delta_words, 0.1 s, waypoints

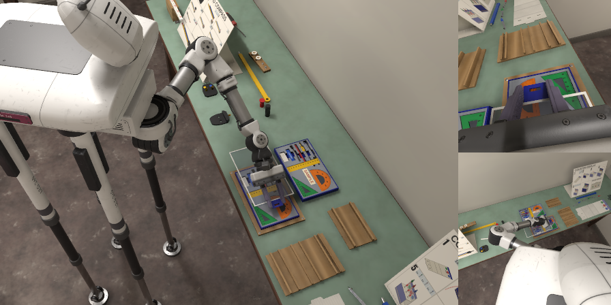R 145 1351 863, 29 56 -77, -94 1 -35, 40. Base. Camera 2186, -1 78 63, 100 1 0

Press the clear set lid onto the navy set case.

R right 10 down 10 near 40 tipleft 1 close 10 B500500499
